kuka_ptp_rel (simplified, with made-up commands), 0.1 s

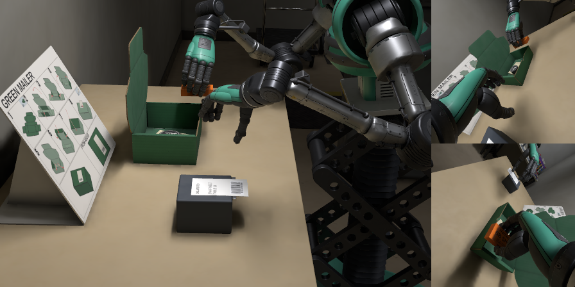R joints 40 12 -28 109 56 -96 -51, 462 0 912, 23 4 -97, -11 99 1, 37, tips 15 18 125, 21 70 125, 4 70 125, -13 69 121, -27 67 109. L joints -21 42 42 127 97 -73 -45, 374 319 930, 23 -25 -94, -63 70 -34, 67, tips 15 -6 124, 21 -87 126, 4 -87 126, -13 -88 122, -27 -90 109. Torso joints 231. Base. Camera 323 1647 1446, 5 -92 -39, -100 -6 2

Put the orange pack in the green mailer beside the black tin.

R: PTP_REL {A1 -0.06, A2 0.07, A3 0.10, A4 0.04, A5 0.08, A6 0.00, A7 -0.06}
R: GRIP(22.2)
L: PTP_REL {A1 0.00, A2 0.04, A3 -0.04, A4 0.13, A5 -0.08, A6 0.05, A7 0.14}
L: GRIP(66.5)
SET_base({forward 2.5, left 4.0, turn_left -1.94})
